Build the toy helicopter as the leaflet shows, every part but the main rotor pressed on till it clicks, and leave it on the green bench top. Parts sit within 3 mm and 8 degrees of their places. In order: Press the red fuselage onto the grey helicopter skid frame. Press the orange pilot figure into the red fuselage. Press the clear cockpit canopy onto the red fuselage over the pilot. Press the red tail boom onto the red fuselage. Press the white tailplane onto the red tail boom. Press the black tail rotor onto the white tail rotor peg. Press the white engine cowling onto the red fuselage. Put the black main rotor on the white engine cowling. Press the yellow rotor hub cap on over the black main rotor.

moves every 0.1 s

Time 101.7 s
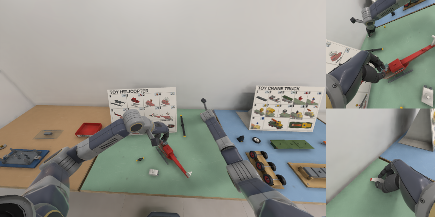C540 R578647402479577561595502530003t515533624i516559625m507544567r490540559l479539553e574615284 L496625330500600500419500441006t515464624i524443626m506442625r490460566l479461560e407603290

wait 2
Rm500501498r500501499l500501499
R500498499
hold
R500497499
R500497499
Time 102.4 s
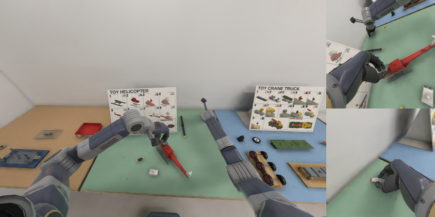C540 R578646402479577561595502530003t515534624i516559625m507545564r490542558l478541552e574615284 L496625330500600500419500441006t515464624i524443626m506442625r490460566l479461560e407603290

R500497499
hold
Rt500501500i500499500m500500501l501500501
Rm500499502r500500501
Rm500499503r500500502l501500502
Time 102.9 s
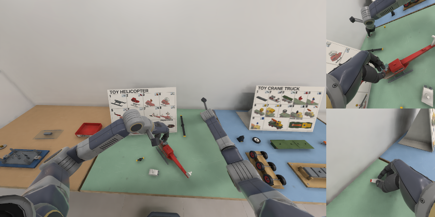C540 R578646402479577561595502530000t516537623i516556624m507545565r490542558l479541553e574615285 L496625330500600500419500441006t515464624i524443626m506442625r490460566l479461560e407603290

Ri500499500
Rt500498500i500501500m500500502r500500502
Rt499494501i499506501m500498504r500499504l500500502
Rt499492501i499508501m500498505r500499505l501498504
Rt499493501r500499505
